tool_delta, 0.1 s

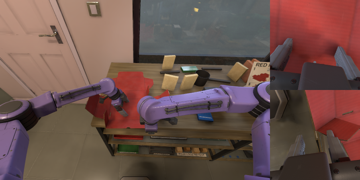R 79 533 254, 13 98 17, 3 -17 98, 50. L -56 594 407, 41 91 -1, -3 0 -100, 93. Base. Head 0 47. Camera 1394, 0 73 68, 100 0 0

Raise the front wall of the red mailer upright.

R499549506483511501501 L496501511500500501501 B500500500
